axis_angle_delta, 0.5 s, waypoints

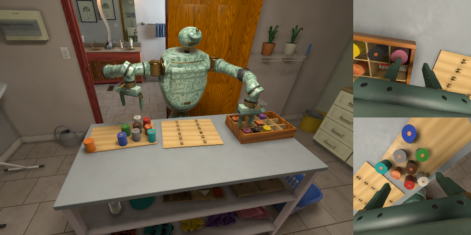R 371 -450 1033, -1 0 -100, -65 -76 1, 110. L 641 156 954, 0 0 -100, -22 -97 0, 51. Base. Camera 1258 -506 1492, -79 30 -53, 34 94 2

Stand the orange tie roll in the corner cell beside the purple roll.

right position: 0.0 -0.1 0.0; rotation: 0.95 -0.32 -0.05 0.1
left position: -0.1 -0.1 0.0; rotation: 0.98 -0.18 0.02 0.1
base: -0.7 -10.1 -9.3
